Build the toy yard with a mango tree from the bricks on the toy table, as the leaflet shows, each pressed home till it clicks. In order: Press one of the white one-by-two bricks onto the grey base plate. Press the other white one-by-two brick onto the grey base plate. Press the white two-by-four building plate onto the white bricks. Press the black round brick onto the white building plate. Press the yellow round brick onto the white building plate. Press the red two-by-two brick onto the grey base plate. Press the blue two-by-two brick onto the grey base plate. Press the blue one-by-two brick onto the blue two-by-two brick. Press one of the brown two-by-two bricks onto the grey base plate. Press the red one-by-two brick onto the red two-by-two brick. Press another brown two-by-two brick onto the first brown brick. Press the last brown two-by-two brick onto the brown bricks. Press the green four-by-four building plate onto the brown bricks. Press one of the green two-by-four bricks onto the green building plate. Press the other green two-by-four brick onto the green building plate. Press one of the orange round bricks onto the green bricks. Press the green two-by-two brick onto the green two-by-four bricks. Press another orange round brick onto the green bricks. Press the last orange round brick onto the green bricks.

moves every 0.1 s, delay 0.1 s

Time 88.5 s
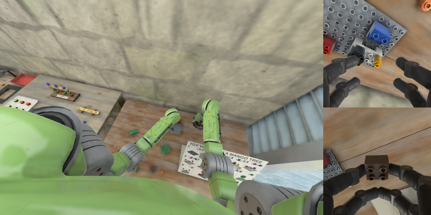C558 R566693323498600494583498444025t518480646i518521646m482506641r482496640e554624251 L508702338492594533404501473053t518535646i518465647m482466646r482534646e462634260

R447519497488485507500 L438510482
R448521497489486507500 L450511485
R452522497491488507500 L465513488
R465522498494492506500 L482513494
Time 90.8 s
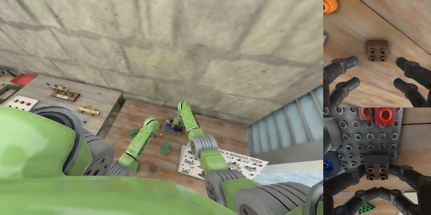C558 R532714321490594468596501471025t518480646i518521646m482506641r482496640e545624271 L478711329489594532405500467054t518535646i518465647m482466646r482534646e450635242

hold
hold
R500502498
R500504498
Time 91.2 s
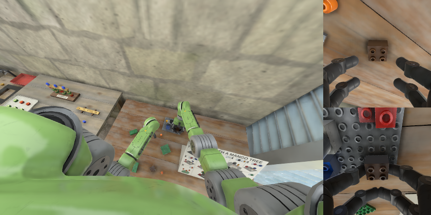C558 R531714322489594468596501471025t518480646i518521646m482506641r482496640e545624271 L478711329489594532405500467054t518535646i518465647m482466646r482534646e450635242

R500506498
R501507498
R501509496
R500509496
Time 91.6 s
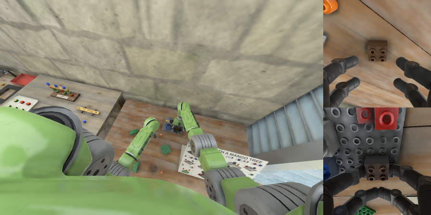C558 R531716322489594468596501470025t518480646i518521646m482506641r482496640e545625272 L478711329489594532405500467054t518535646i518465647m482466646r482534646e450635243

R501510495
R501509495i500460479m500479488r500519488
hold
hold
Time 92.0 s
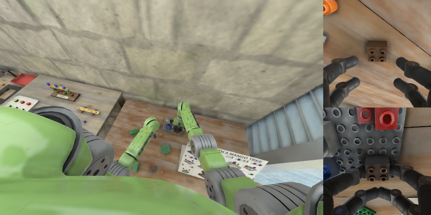C558 R532716322489595470595501470025t518481645i518521646m482506641r482496640e545625272 L478711330489594533405500467054t518535646i518465647m482466646r482534646e450635243

R501511495
R501512494
R501513494
hold
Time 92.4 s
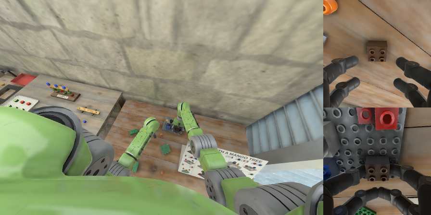C558 R531716323489595470595501470025t518481645i518522646m482506641r482496640e545625272 L478711330489594533405500467054t518535646i518465647m482466646r482534646e450635244

hold
R502514494
R502515493
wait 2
R501507496t501514495i500478493m500489495r500510495
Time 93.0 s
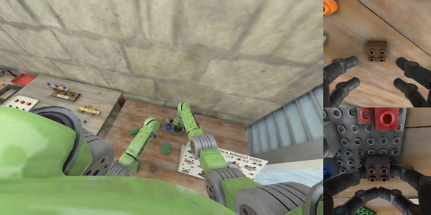C558 R532717323489595471595502470025t517481645i518522645m482506641r482496640e546626272 L478711330489594533405500467054t518535646i518465647m482466646r482534646e450635244

R501500498t500499500i500499500m500499500r500501500
R501499499i500501500m500501500r500499500
Rt500499500i500501500m500501500r500499500
Rt500499499i500502500m500501499r500499499
